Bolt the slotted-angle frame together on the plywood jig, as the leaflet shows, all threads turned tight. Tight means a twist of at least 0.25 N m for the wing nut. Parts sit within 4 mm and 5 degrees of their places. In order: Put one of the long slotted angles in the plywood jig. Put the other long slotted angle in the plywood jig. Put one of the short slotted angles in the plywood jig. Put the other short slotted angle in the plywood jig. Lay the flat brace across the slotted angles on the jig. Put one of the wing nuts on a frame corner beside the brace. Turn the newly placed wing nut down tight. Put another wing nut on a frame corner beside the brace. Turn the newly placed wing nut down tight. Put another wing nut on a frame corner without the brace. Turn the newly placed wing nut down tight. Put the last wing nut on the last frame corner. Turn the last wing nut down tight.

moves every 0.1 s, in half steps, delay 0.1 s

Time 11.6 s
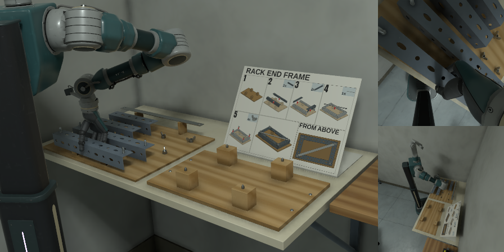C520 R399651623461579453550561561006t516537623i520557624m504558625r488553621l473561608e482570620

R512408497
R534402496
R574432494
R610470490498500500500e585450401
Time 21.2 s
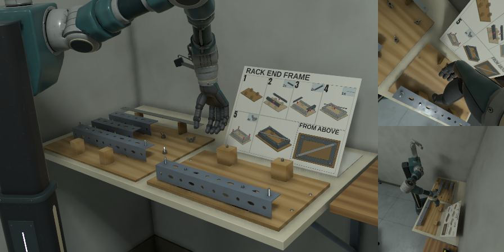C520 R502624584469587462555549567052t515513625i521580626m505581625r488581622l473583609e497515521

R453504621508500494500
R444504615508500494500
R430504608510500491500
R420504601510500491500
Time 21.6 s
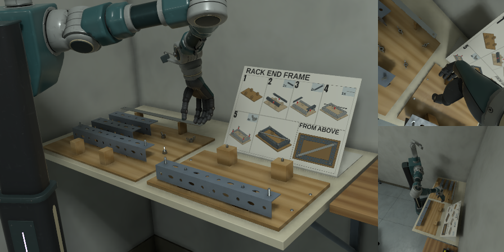C520 R491625610473590466557543570052t515513625i521580626m505581625r488581622l473583609e507530535

R407504589510500491500
R398504580510500493500
R388504566510500493500
R381504555508500494500e494576607
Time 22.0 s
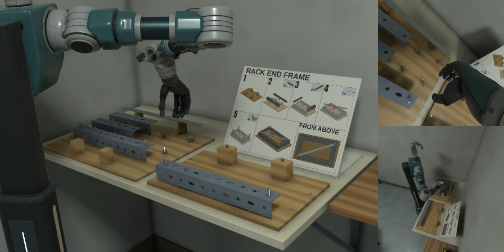C520 R472626628478594473560535572052t515513625i521580626m505581625r488581622l473583609e512547553

R378502545508500494500e480576611
R376502539508500494500e466578614
R374506533508500494500
R374504535508498494500
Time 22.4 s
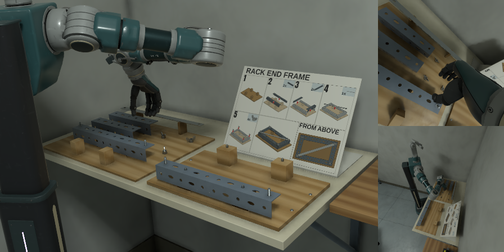C520 R446627638482596478561529574052t515513625i521580626m505581625r488581622l473583609e508565577

R376510533508498494500
R384520531508500494500e422544611
R413542521506500496500e443512585
R451556511e465504546
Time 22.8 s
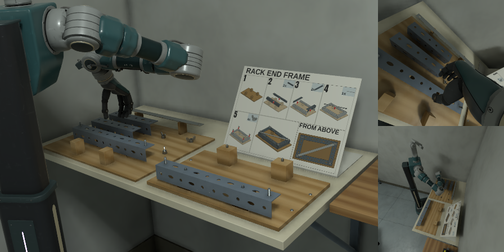C520 R422630645486598483562522575052t515513625i521580626m505581625r488581622l473583609e492579602

R480554501
R494540498
R498522498
hold
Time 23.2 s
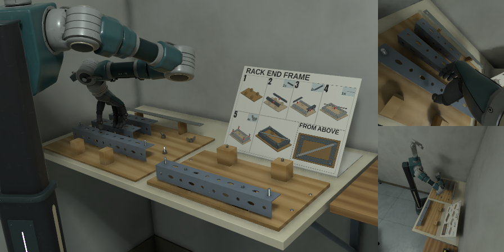C520 R418641646487598484562521575052t515513625i521580626m505581625r488581622l473583609e487581608

hold
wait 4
R498498496
hold
hold
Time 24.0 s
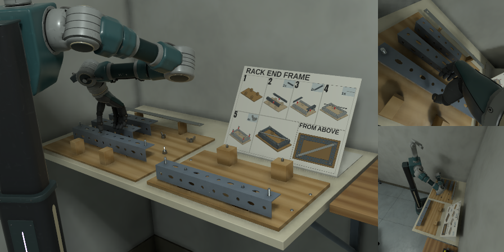C520 R418641646487598484562521575052t515513625i521580626m505581625r488581622l473583609e487581608

hold
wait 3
R502512496502500500500
R504524494
R500532492502500498500
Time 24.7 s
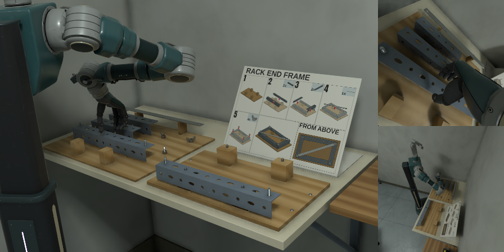C520 R418643646487598484562521576052t515513625i521580626m505581625r488581622l473583609e487582607

R494532492
R489532491498500502500
R489528489494500506500
R489524489489500511500
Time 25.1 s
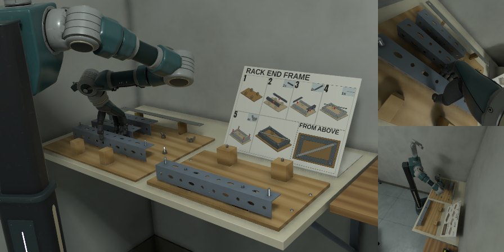C520 R417649644486598483562522575052t515513625i521580626m505581625r488581622l473583609e486585606

R491522490481500515500t500503500i500497500m499498501r500497500l500497500
R496516494477500519500t500504499m499499500
R498508498475500521500t501511499i500494499m500497500r500495500l500495500
R498502498475500521500t500504500i500496500m500496500l500496500
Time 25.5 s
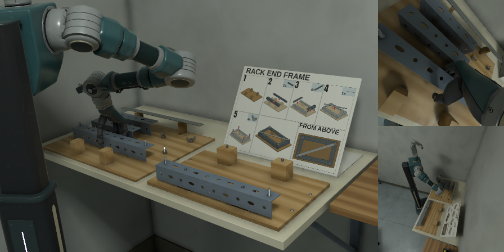C520 R416653642475592470558539571047t515516624i521578626m504579625r488578622l473581609e487585604

R496500498475500521500t500505500i500496500m500497500r500494500l500494500
R496502498479500517500t501514497i500491498m500494499
R496504496485500513500t500503500i500496500m500496500r500496500l500495500
R496504496492500506500t499501501i500496500m500495500r500495500l500495500
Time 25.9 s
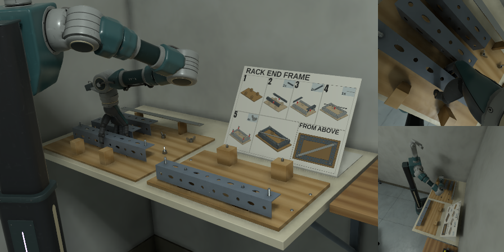C520 R415654641463581455551558563029t516527623i521570624m504574625r488572622l473575609e489583603

R496504496t499498502i500498501m500496501r500495500l500495500
R496502496500500500500t499502501i500496500m500495500r500495500l500495500
Rt500504500i500495500m500495500r500495500l500495500
Rt500505500i500495500m500494500r500495500l500495500
